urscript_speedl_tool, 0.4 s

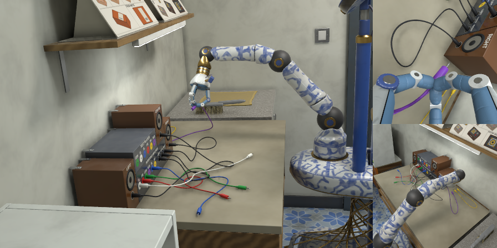R -4 510 1851, -29 84 -46, -95 -28 11, 1, tips 0 -9 133, 5 3 130, -8 6 133. Base. Camera 687, -3 30 95, 100 8 0

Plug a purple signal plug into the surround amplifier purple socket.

speedl(in_tool([0.000, 0.000, 0.000, 0.00, 0.00, 0.00]), a=5)
rq_move(255)
set_thumb([0.000, 0.003, -0.001])
set_index([0.000, 0.000, 0.000])
set_middle([0.000, 0.000, 0.000])
set_base([-0.003, 0.031, 0.000])
